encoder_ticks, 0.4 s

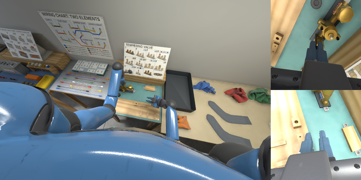R joints -5 -11 108 44 -70 -89, 443 -40 130, 36 69 -63, 93 -17 34, 18. L joints 1 18 95 4 -113 112, 536 213 174, 1 -6 -100, 93 37 -1, 4. Torso joints 758. Base. Head 11 60. Camera 96 13 882, 49 9 -87, 19 -98 0
1995,1918,3272,2550,1251,1030,18,2063,2254,3135,2091,762,3320,4,758,0,0,2048,2171,2733

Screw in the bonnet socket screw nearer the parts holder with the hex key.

1995,1918,3272,2550,1251,1030,18,2065,2277,3106,2052,760,3389,0,758,0,0,2048,2170,2733
